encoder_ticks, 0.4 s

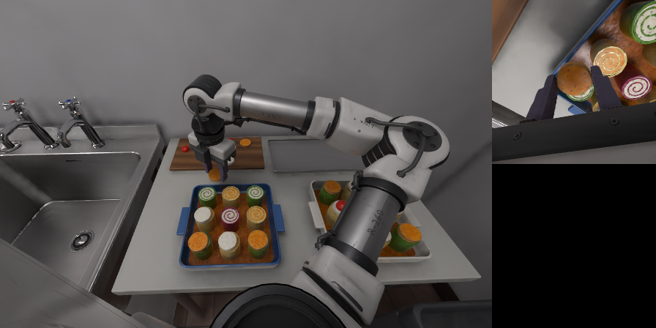R joints 25 105 -76 120 -70 94 -70, 553 244 110, 0 0 -100, -21 -98 -1, 43. Torso joints 595. Base. Head 22 45. Camera 245 30 509, 66 26 -71, 37 -93 0
2336,3244,1180,3417,1249,3112,1246,43,595,0,0,2048,2298,2560

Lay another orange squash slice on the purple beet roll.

2456,3232,1251,3597,1301,3106,1313,41,595,0,0,2048,2298,2560
